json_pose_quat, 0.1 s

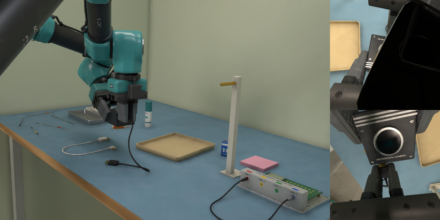R 693 -59 926, 0 0 -100, 90 -44 0, 14. L 742 7 917, -36 -74 -57, -89 45 -1, 60. Camera -148 -613 1173, 87 45 -22, 47 -88 4
{"right": {"position": [0.693, -0.059, 0.926], "rotation": [0.000, -0.848, -0.530, 0.001], "gripper": 0.014}, "left": {"position": [0.742, 0.007, 0.917], "rotation": [0.393, 0.464, -0.754, 0.247], "gripper": 0.060}}

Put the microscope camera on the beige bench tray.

{"right": {"position": [0.693, -0.058, 0.926], "gripper": 0.000}, "left": {"position": [0.742, 0.007, 0.918], "rotation": [0.394, 0.464, -0.754, 0.247], "gripper": 0.050}}
